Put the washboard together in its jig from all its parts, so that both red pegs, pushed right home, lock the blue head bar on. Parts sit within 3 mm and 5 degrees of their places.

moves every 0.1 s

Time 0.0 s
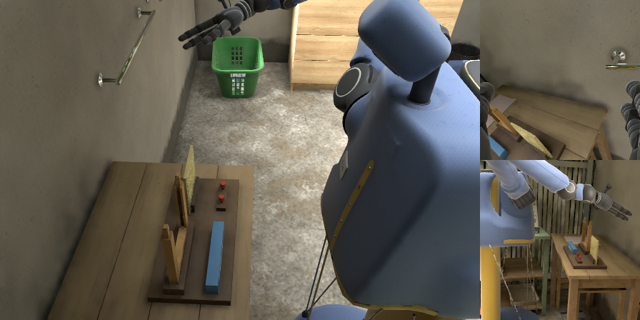C541 R466649566424527441453540579152t500408677i515590678m485590678e629570592

R501499499
B497499498
B490495493
B480490487
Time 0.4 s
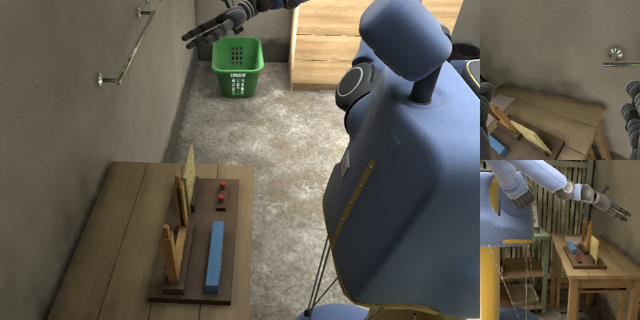C541 R470649569423527442454540579152t500408677i515590678m485590678e633570593

B470485480
B461481474
B453477469
B447475465
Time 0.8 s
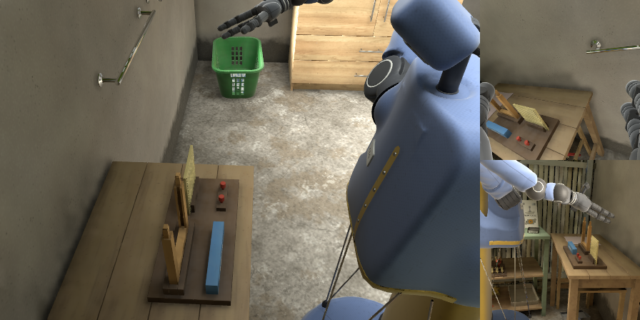C541 R501649589419527448461540583152t500408677i515590678m485590678e662570598

B443473461
R500498497 B440472459
B439472459
B440472460
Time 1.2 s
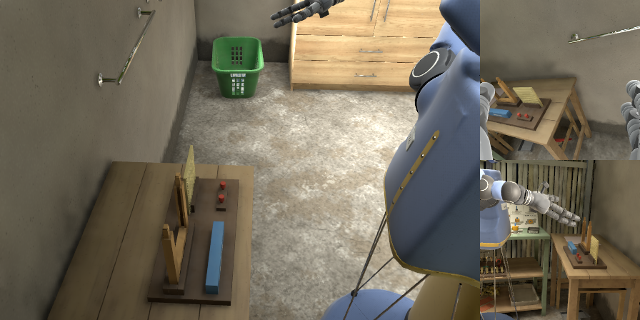C541 R547649611413526459471540587152t500408677i515590678m485590678e706570601

B443473462
B449476466
B456479470
B464482475
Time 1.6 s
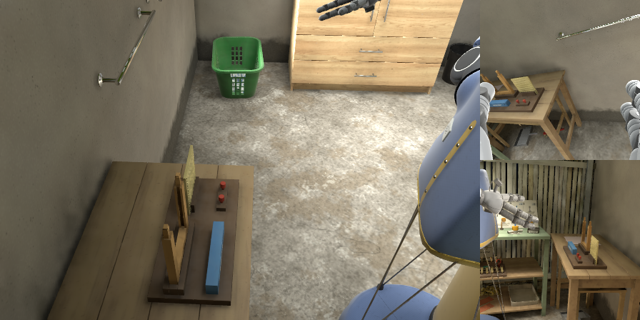C541 R587648625409526467479540589152t500408677i515590678m485590678e746570600

B473487482
B483492489
hold
hold
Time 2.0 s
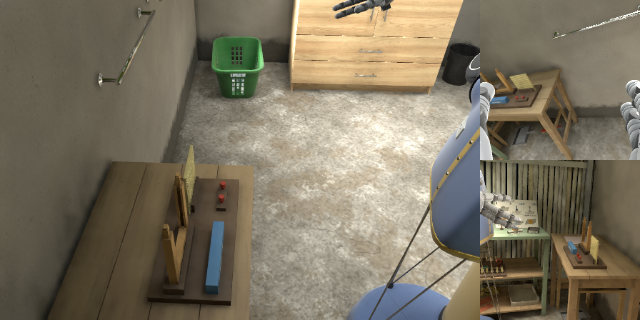C541 R598648629408526470482540590152t500408677i515590678m485590678e760570599

R497501500499500500500t500501500i500499500m500499500 B500500500
R497508504495501499500t500509500i500491500m500491500
R494517509490502498500t500512500i500488500m500488500
R485529513484503496500t500511500i500489500m500489500
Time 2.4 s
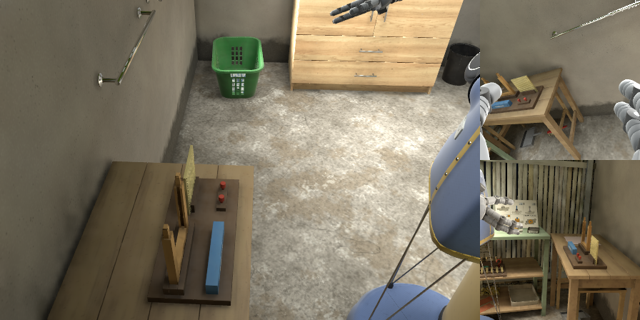C541 R596654631408525469485550585139t500418677i515580679m485580679e759574603

R477537515478503494500t500509499i500490499m500490499
R469542513474503492500t500507500i500489500m500489500
R463543507473502491500t500506500i500489500m500489500
R456539498474501490500t500506500i500488500m500488500
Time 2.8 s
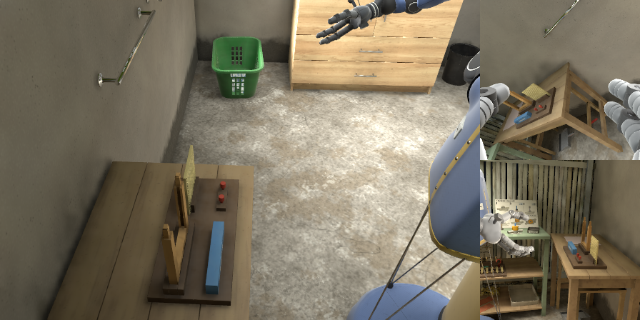C541 R581672636411523462495580560117t500427677i515567678m485567678e749592622

R452534491475500490500t500507500i500489500m500489500
R450528485477499489500t500507500i500489500m500489500
R449523479479498488500t500508500i500488500m500488500
R450517475482497488500t500508500i500488500m500488500
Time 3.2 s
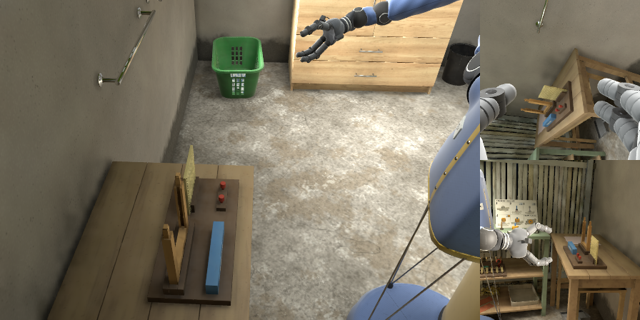C541 R559685629416523451508595530095t500436677i515553678m485553678e734615638

R451513472484497488500t500509500i500488500m500488500
R455509470486497488500t500509500i500488500m500488500
R458506469488497489500t500509500i500488500m500488500
R460503468489496489500t500509500i500488500m500488500
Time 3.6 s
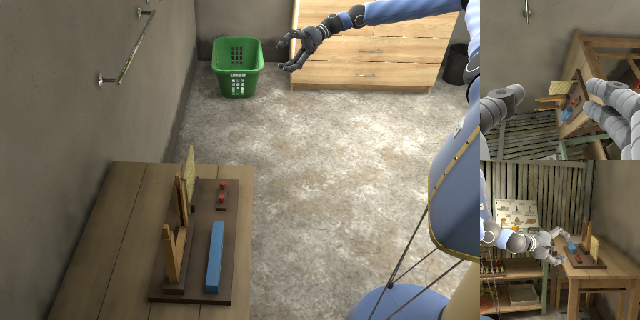C541 R540689616423525441524597510070t500447677i515539678m485539678e719640647

R461502467490496489500t500511500i500488500m500488500
R461501466492496489500t500511500i500494500m500494500
R461499463492496488500t500512500i500495500m500495500e444551505
R460498461493495488500t500512500e439542502
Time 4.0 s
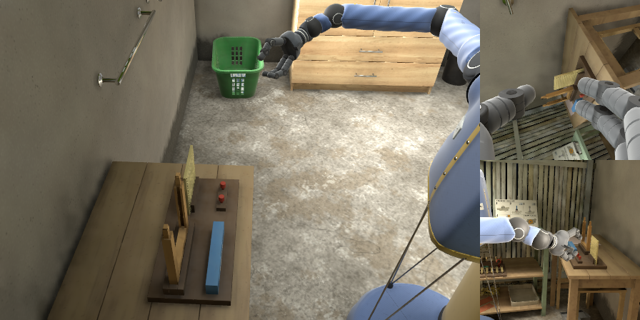C541 R523690601432528432539592499047t500460677i515530678m485530678e699666650

R459496457493495487500t500504500
R459496454494495486500t500505499i500494499m500494499
R461495453495495485500t500504500i500499500m500499500
R462493452496495485500t500506499i500497499m500497499
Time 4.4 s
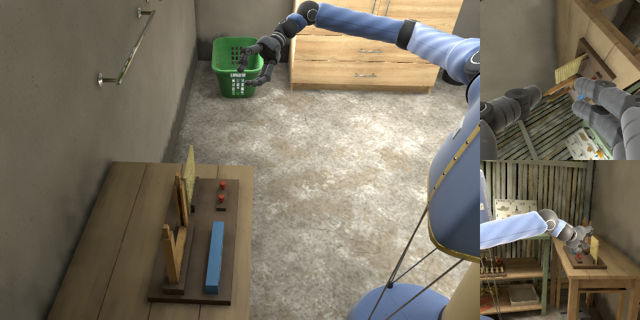C541 R508690584443533425556583494038t500466677i515526678m485526678e668679649

R463493450498495485500t500511497i500494498m500494498
R464493449499496484500t500502500i500502500m500502500
R465493448500496484500
R467494447501496483500
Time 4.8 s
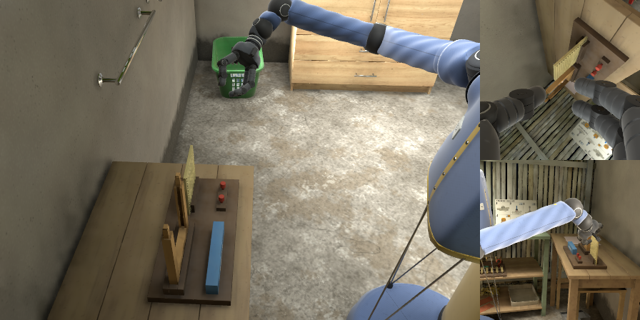C541 R490688560459544420576565497034t500471676i515527678m485527678e636680642

R469494446503497483500
R470495445505498483500
R471496444507498483500
R472498443509499482500
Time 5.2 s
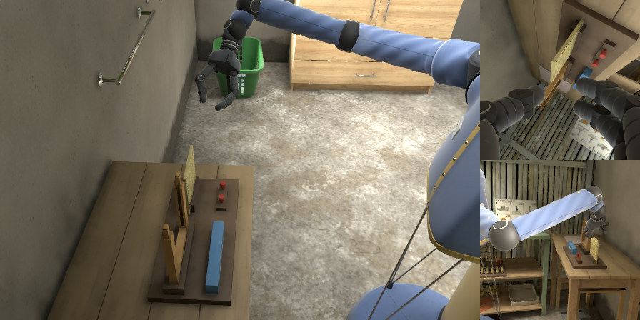C541 R479687540473556421588547503036t500470677i515528678m485528678e604672629

R474501443511501482500
R476505444513502482500
R477510444516504483500e438459446
R479515444520506483500e442445442
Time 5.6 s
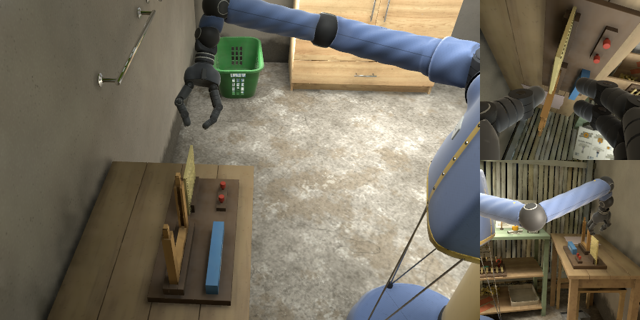C541 R467691513491576436598517506036t500470677i515528678m485528678e576657608

R482519449521508485500e452441445
R485521457520509489500e464442449
R490518470516508493500e475454458
R494512480512506496500e483467467
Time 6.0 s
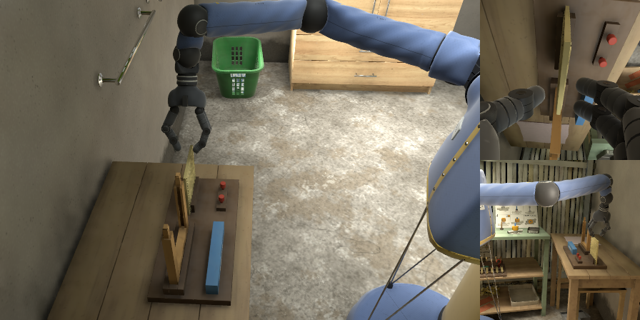C541 R462700498498591458600501497036t500470677i515528678m485528678e560633586

R498507490506504498500e490482480
Re496494491
hold
R501500498
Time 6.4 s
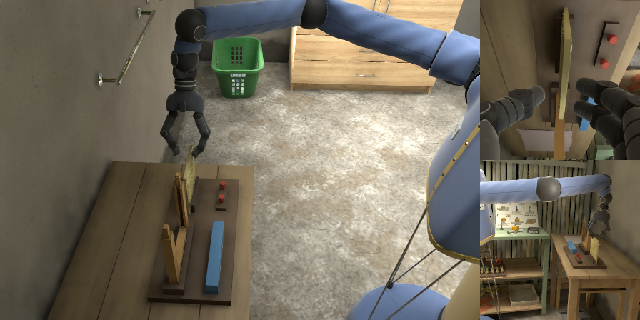C541 R461702496498592461600500495036t500470677i515528678m485528678e558628582

hold
R502496495501499500500
R503493492e498492494
R503494490501499500500e499488494
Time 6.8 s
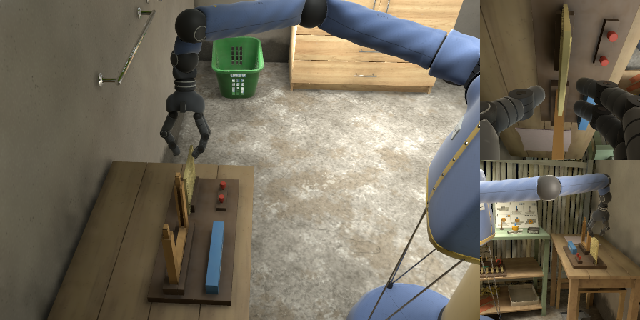C541 R462701494499593462600500496036t500470677i515528678m485528678e558626581

R504496490e499490495
R503498493e498495495
hold
hold
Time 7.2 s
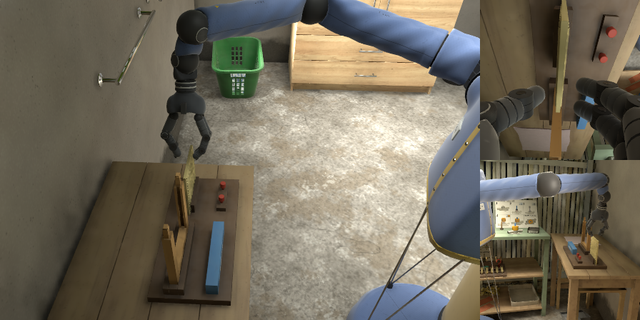C541 R462700492499593463600499496036t500470677i515528678m485528678e558623580

hold
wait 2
R501498498
R502497497
hold
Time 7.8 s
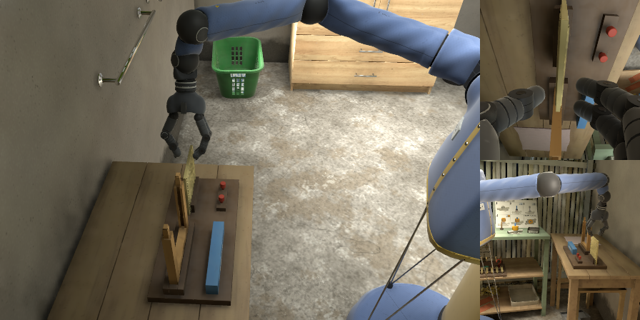C541 R462700492499593462600500496036t500470677i515528678m485528678e558623580

hold
hold
R501507498t500505500i500495500m500495500e499499498
R501516498e500496499
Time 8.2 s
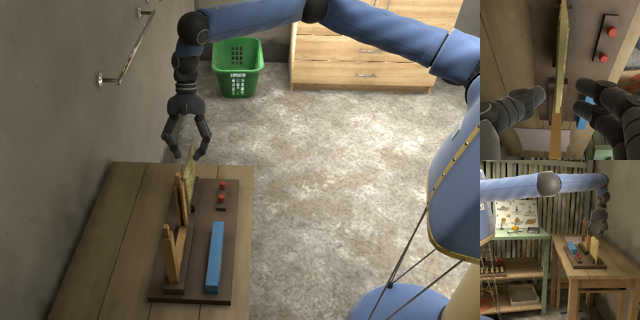C541 R463702492499593463600499496032t500472677i515526678m485526678e558623580

R501524499t500505500e501495500
R500527500i500499500m500499500e500501500
R501523500t500509497i500494498m500494498
R501516500500500501500t500505500i500496500m500496500
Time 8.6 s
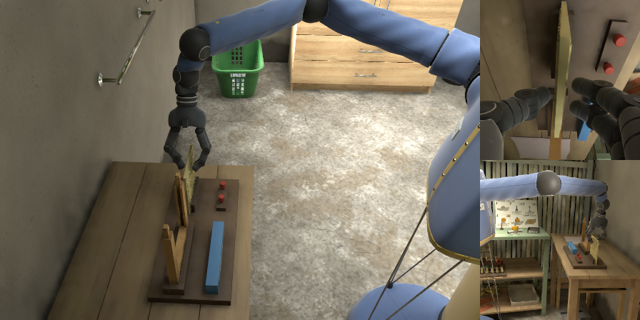C541 R463713492499593463600499496020t500479675i515522677m485522677e558622580

R501509500
Ri500498501m500498501
Rt500503499i500498500m500498500
Rt500500501i500498500m500498500
Rt500504499i500497499m500497499
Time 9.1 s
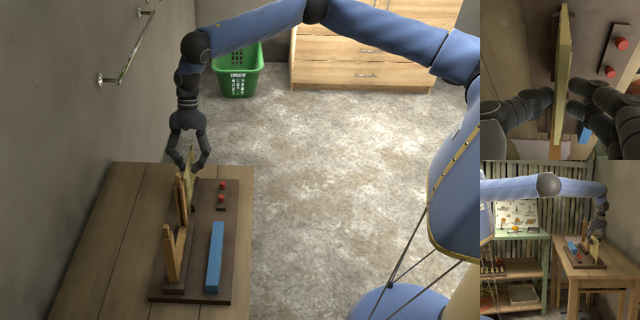C541 R463715492499593463600500496014t500482676i515519678m485519678e558624581

Rt500499500i500499500m500499500
Rt500499500
Rm500501501
hold
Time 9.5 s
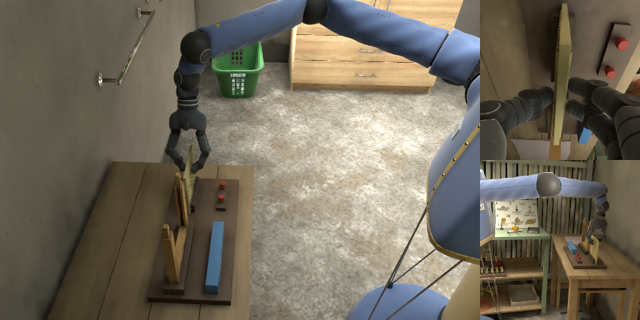C541 R463715492498593463600500496014t500481676i515518678m485518678e558624581

Rt500504500i500496500m500496500
Rm500495500
Rt500505500i500496500m500495500
Rt500501500i500499500m500499500
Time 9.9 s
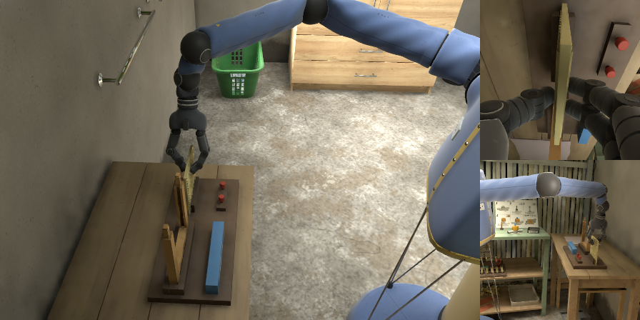C541 R463714492498593463600500496009t500484677i515515678m485515679e558624581

Rt500509496i500494497m500493497
Rt500517492i500487495m500487494
R501496499t500521489i500484493m500483492
R501485499m500484493
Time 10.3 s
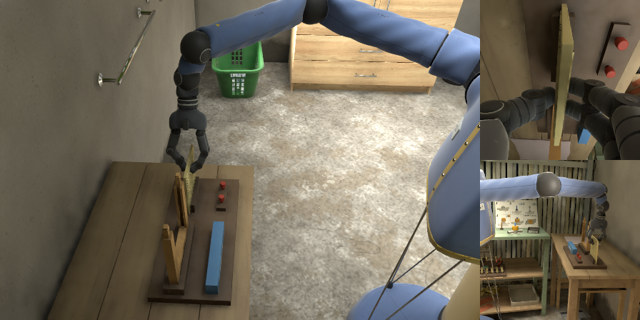C541 R463714492499593463600500496006t500485676i515514677m485514678e559624581

R501472498t500520490i500484493
R501457497
R501448495e502462487
R500443492500499499500m500484493e503454482
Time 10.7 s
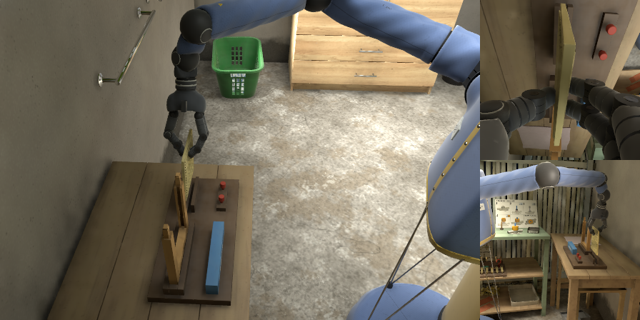C541 R463695491499593463600500497006t500486676i515514677m485514678e560613579

R500443490e502456478
R499444489500500498500e503456475
R500444489e504459474
R500443488500499499500e506457471
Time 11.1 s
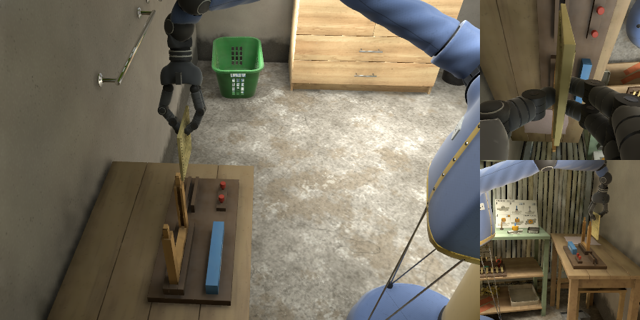C541 R462672487501593462600498497006t500486676i515514677m485514678e562593570

R501444488500499499500e506458468
R500443487500499499500e506460465
R500449481e505464462
R499461468500500499500e499474458
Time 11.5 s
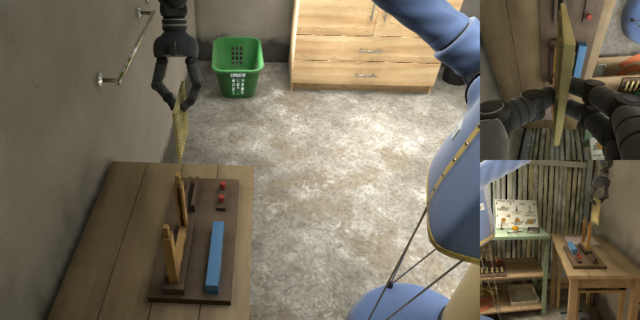C541 R462649480502593462600497498006t500486676i515514677m485514678e567575557

R499475454
R498490446
R498499444
R498502444500500500500
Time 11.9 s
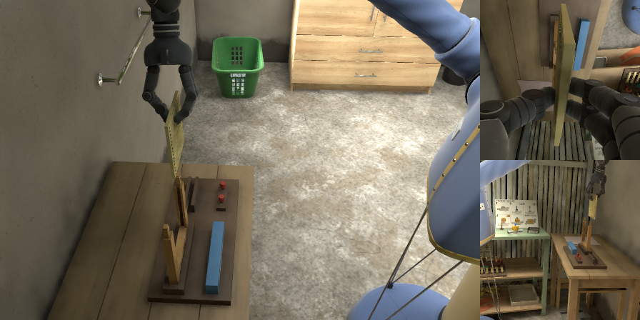C541 R461646458503593463600496498006t500486676i515514677m485514678e563572541

R499501444
R500501445
R499501452
R499501464
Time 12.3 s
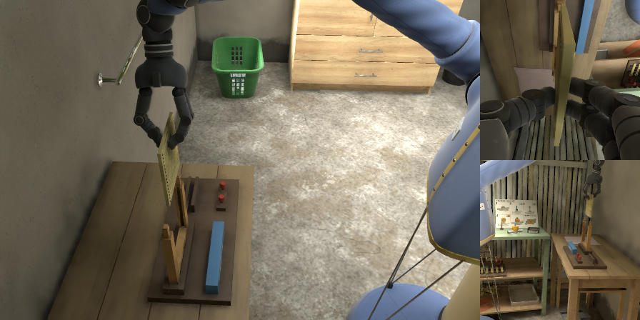C541 R460647436503593463600496498006t500486676i515514677m485514678e559575524

R500500477
R501499489
hold
hold
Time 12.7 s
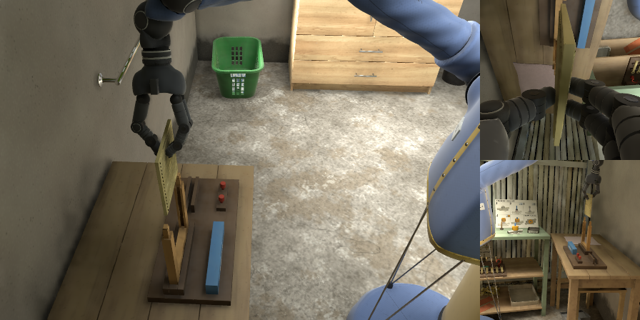C541 R460647432503593462600496498006t500486676i515514677m485514678e558576520

hold
hold
hold
R502499500
hold
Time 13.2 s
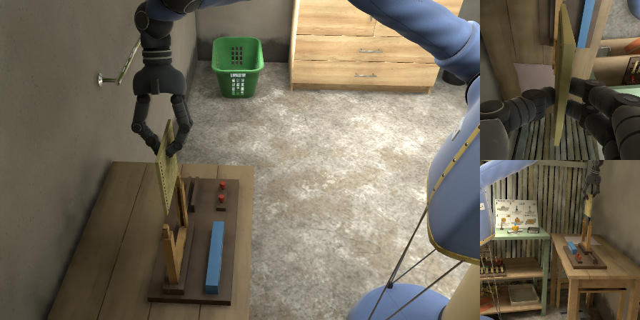C541 R460647432503593462600496498006t500486676i515514677m485514678e558576520

R501498500
R501498500
hold
R501501499
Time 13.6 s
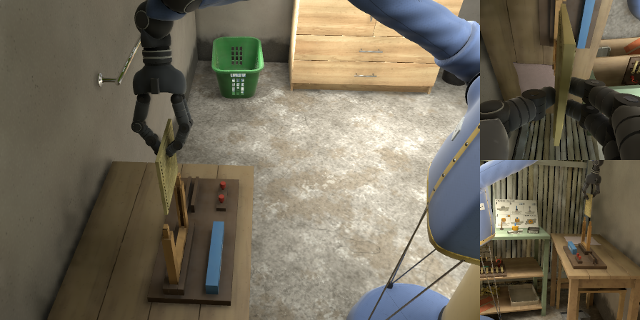C541 R460647432503593462600496498006t500486676i515514677m485514678e558576521

R500508500
R499517500
R499523500
R501525500
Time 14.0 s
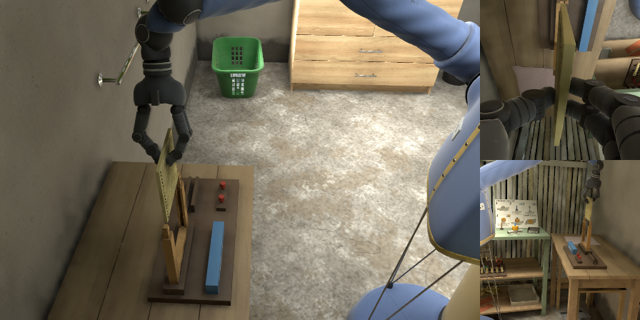C541 R459656433503593462600496498006t500486676i515514677m485514678e556579522

R501520500
R501514499
R502510498
R502507499
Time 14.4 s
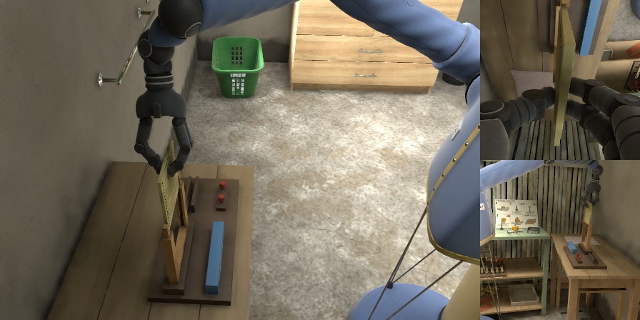C541 R459662432503593462600496498006t500486676i515514677m485514678e554584525

R501505500
R501505499
hold
hold
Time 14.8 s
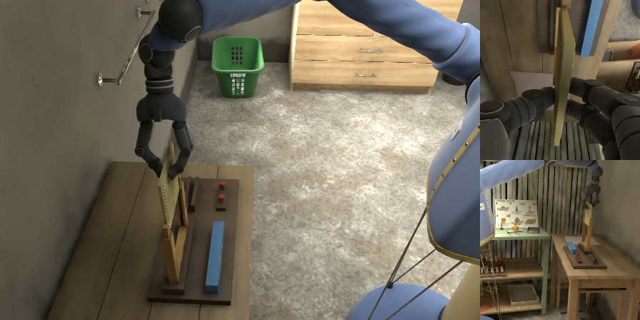C541 R459664432503593462600496498006t500486676i515514677m485514678e553585526

hold
R502510499
R502523499
R501538499
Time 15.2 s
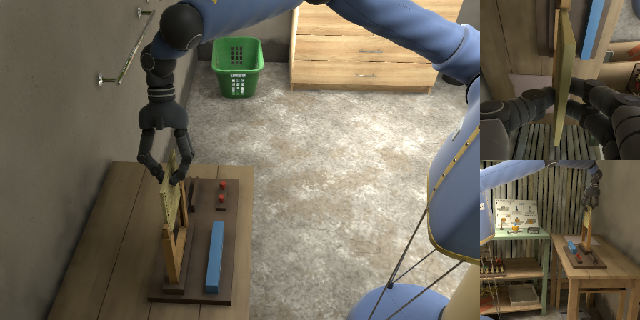C541 R460671432503593462600496498006t500486676i515514677m485514678e552588528

R500546500501500501500
R502552500
R503550499
R502543499
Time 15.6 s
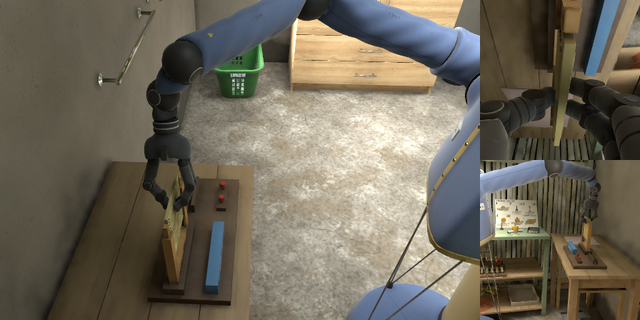C541 R460694432503593463600496498006t500486676i515514677m485514678e548600532

R501534499
R501522499
R502512499
R502504499
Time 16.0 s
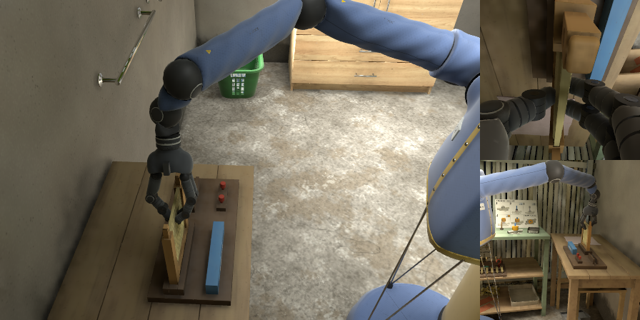C541 R460702432503593463600496498006t500486675i515514677m485514677e546607533

R501501499t500515494i500488495m500488495
R501500499t500505498i500496498m500496498
R501499499t500499500i500501500m500501500
Rt500498500i500502500m500502500
Rt500497500i500503500m500503500
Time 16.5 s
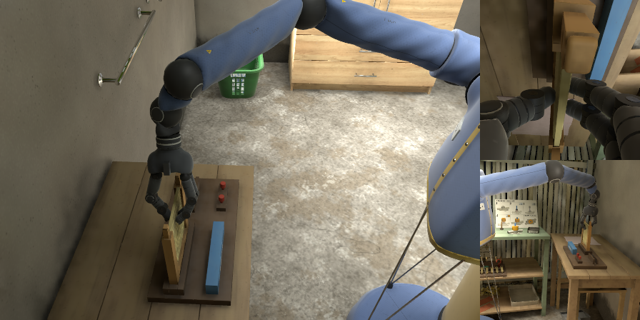C541 R460702432502593463600497498010t500484676i515516678m485516678e546607533

Rt500496500i500504500m500504500
Rt500487500i500512500m500512500
hold
hold
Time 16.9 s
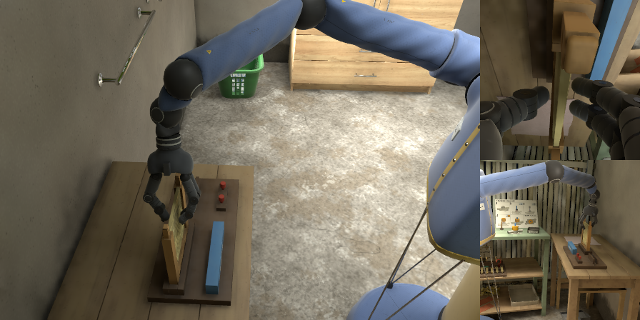C541 R460703432502593463600497498029t500473676i515525677m485525678e546607533

hold
hold
R501497499
R501488499
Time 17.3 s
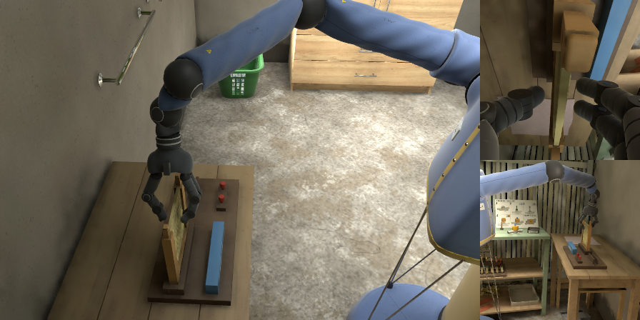C541 R460702432502593463600497498036t500470676i515529678m485528678e546607533

R502477499t500495500i500505500m500505500
R506463499t500491500i500509500m500509500e507477497
R513458498
R529468498
